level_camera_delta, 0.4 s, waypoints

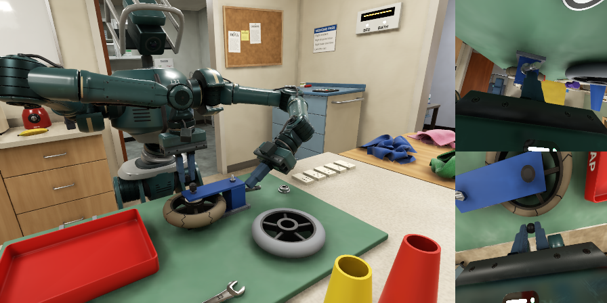R -121 266 612, 0 100 0, -87 0 -49, 16. L 47 290 604, -71 57 -41, 50 0 -87, 0. Base. Camera 360, -1 31 95, 100 5 0

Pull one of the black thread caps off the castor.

R476556506500500500484 L500504502501499499501 B500500500
